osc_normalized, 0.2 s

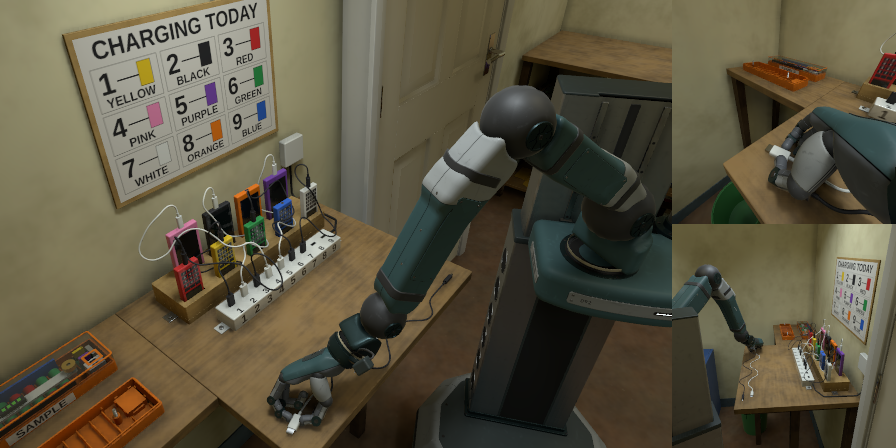R 439 -494 -3, 57 -3 -82, -5 -100 0, 3, tips 18 33 106, 18 59 108, 6 43 70. Base. Camera 883 -324 749, -79 -18 -59, -23 97 0

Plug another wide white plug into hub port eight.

[0.000, 0.000, 0.000, 0.000, 0.000, 0.000, 1.00, 0.000, 0.000, 0.000, 0.000, 0.000, 0.000, 0.000, 0.000, -0.010, 0.000, 0.000, 0.000]
